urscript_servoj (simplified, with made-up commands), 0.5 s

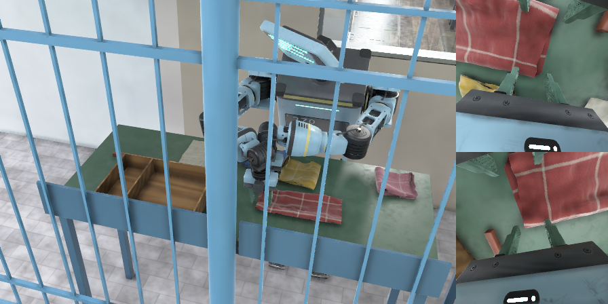R joints 116 25 -77 80 87 -99 -126, 581 -128 45, -5 3 -100, 0 100 3, 50. L joints 120 -11 -85 72 84 -97 82, 476 -130 44, 5 5 -100, 0 -100 -5, 53. Torso joints 341. Base. Camera 1865 112 1170, -79 -22 -58, -27 96 0
right: servoj([2.0212, 0.4283, -1.3506, 1.3893, 1.5110, -1.7316, -2.1953])
right: rq_move(139)
left: servoj([2.1027, -0.1887, -1.4889, 1.2588, 1.4660, -1.6873, 1.4365])
left: rq_move(132)
set_torso([0.341])
set_base([0.000, 0.000, 0.0000])

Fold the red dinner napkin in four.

right: servoj([1.9882, 0.4322, -1.3599, 1.4031, 1.4881, -1.7040, -2.1896])
left: servoj([2.0804, -0.1752, -1.5278, 1.3191, 1.3979, -1.6443, 1.4758])
left: rq_move(125)
